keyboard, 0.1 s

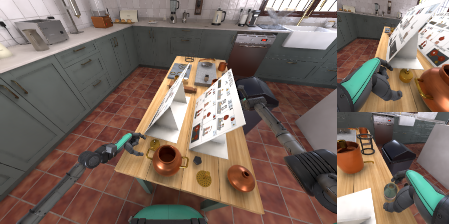R 448 521 558, -27 88 40, 83 -1 56, 68, tips 15 6 124, 23 88 125, 6 89 125, -10 40 66, -21 39 60. L -129 516 272, 70 72 6, -1 9 -100, 45, tips 15 -5 124, 15 -88 125, 6 -43 74, -10 -40 66, -21 -39 60. Base. Head 0 38. Camera 1291, 0 71 70, 100 0 0

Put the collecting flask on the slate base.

R> f1 L> x1
